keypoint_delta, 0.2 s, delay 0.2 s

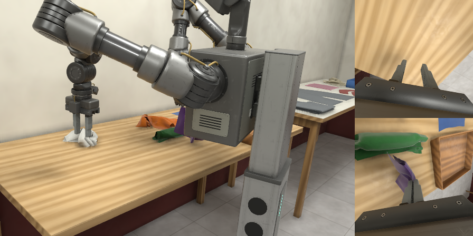R 92 386 1441, 36 86 36, 61 -51 61, 2. L -301 385 1065, 1 100 0, 88 0 -47, 39. Base. Camera 1346, 2 28 96, 100 -7 0

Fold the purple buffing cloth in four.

R487520491504498503498503497 L500500503500500500500500500
